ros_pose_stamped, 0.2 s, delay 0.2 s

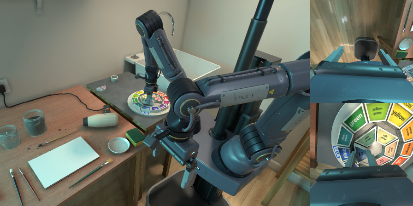R 62 -447 48, 0 0 -100, -77 -63 0, 34. L 427 126 278, 0 0 -100, 0 -100 0, 110. Base. Camera 715 363 720, -55 -63 -55, -79 60 10
right_pose: {position: {x: 0.0619, y: -0.4475, z: 0.0482}, orientation: {x: -0.904, y: 0.428, z: 0.002, w: 0.000}}
right_gripper: {position: 0.0345}
left_pose: {position: {x: 0.4274, y: 0.1264, z: 0.2784}, orientation: {x: 1.000, y: 0.000, z: -0.001, w: 0.000}}
left_gripper: {position: 0.1100}
base: {forward: 0.0000, left: 0.0000, turn_left: 0.000}

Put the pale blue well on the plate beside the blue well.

right_pose: {position: {x: 0.0618, y: -0.4474, z: 0.0337}, orientation: {x: -0.904, y: 0.428, z: 0.002, w: 0.001}}
right_gripper: {position: 0.0495}
left_pose: {position: {x: 0.4275, y: 0.1264, z: 0.2784}, orientation: {x: 1.000, y: 0.000, z: 0.000, w: 0.000}}
